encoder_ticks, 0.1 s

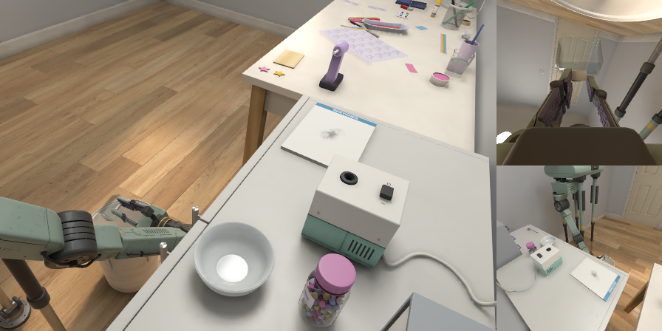R joints -92 29 44 31 48 -109 38, 99 453 395, -100 -2 -5, 4 -97 -24, 25. Torso joints 523. Camera 691 -31 1239, -28 69 -67, 88 46 10
1002,2381,2553,2399,2591,811,2477,25,523

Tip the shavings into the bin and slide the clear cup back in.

1003,2381,2553,2399,2591,811,2476,0,523
